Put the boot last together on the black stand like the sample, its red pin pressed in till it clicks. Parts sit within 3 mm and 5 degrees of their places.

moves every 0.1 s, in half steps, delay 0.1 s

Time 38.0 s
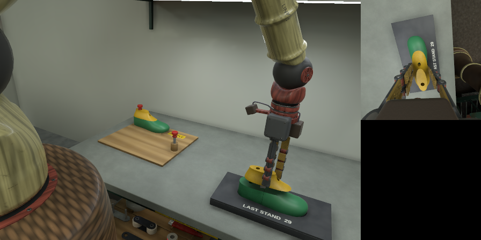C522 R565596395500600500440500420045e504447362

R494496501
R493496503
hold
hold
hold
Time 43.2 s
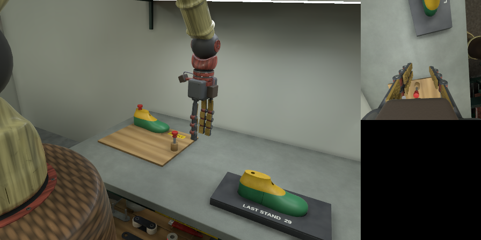C522 R516589449501600499436500424050e476443389

R417500591
R428506577502502501500
R446508558
R469510532502502501500
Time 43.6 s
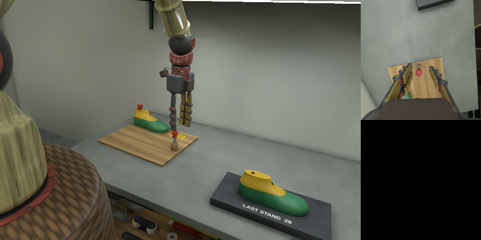C522 R501590465501600499434499424050e468447399

R488504514
R497500501
hold
hold
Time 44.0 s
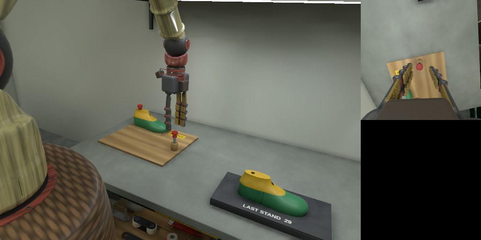C522 R499591467500600499434500425050e468448400

hold
hold
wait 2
R503496495
hold
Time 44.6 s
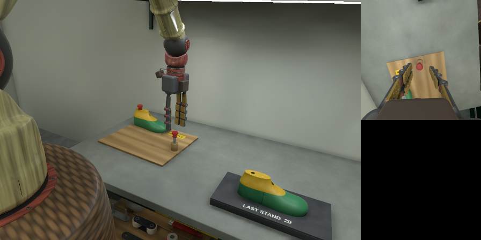C522 R499591467500600499434500425050e468448400

hold
hold
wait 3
R501502498
R503510499502502501500
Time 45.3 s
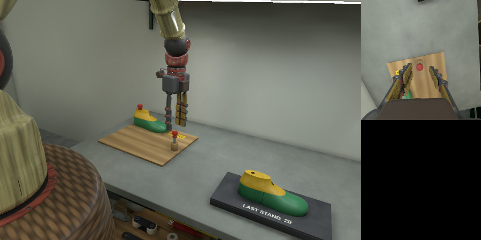C522 R500591467500600499434500425050e468448400

R503526502
R503536502502500501460
R500534500502500501460
R499522497500500500460
